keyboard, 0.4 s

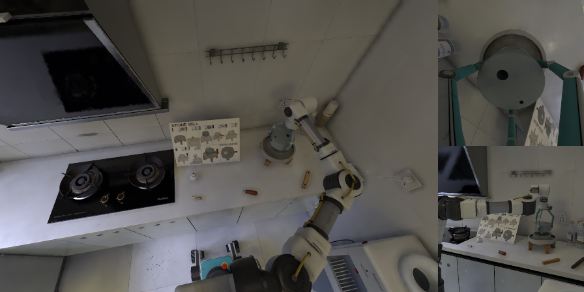R 375 841 623, -6 100 7, -82 -1 -57, 128, tips 0 -70 199, 61 36 200, -61 37 200. Base. Camera 1024, -1 83 56, 100 1 0

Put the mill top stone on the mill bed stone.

> a1 f12 s1 x15
